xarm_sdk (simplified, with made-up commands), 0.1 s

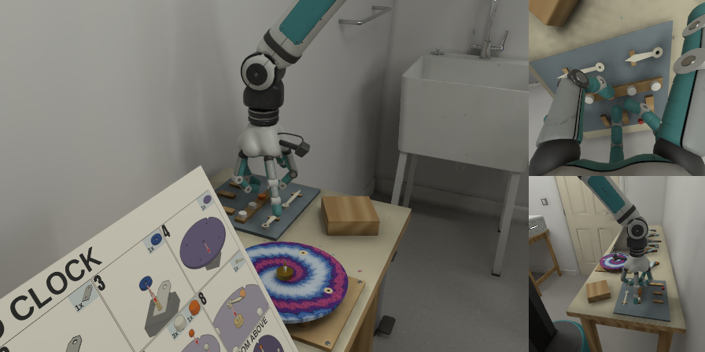R 653 110 49, 0 0 -100, 91 42 -1, 21, tips 0 -19 132, 113 -37 129, 11 15 132, -11 15 132, -110 -35 132. Base. Camera 192 906 524, 45 -78 -43, -86 -50 1
arm.set_servo_cartesian([653.1, 110.0, 48.9, -179.7, 0.2, 114.6])
arm.set_gripper_position(115)
arm.move_thumb(0.0, -18.8, 132.3)
arm.move_index(112.6, -36.9, 129.1)
arm.move_middle(11.0, 15.1, 132.4)
arm.move_ring(-11.0, 14.9, 132.3)
arm.move_little(-109.5, -35.3, 132.3)
base.move(0.0, 0.0, 0.0)

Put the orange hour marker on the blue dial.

arm.set_servo_cartesian([659.6, 101.7, 45.9, -180.0, -0.2, 117.6])
arm.set_gripper_position(118)
arm.move_thumb(0.0, -19.0, 132.4)
arm.move_index(112.7, -37.0, 129.0)
arm.move_middle(11.1, 15.5, 132.6)
arm.move_ring(-11.1, 15.2, 132.5)
arm.move_little(-112.0, -36.4, 128.9)
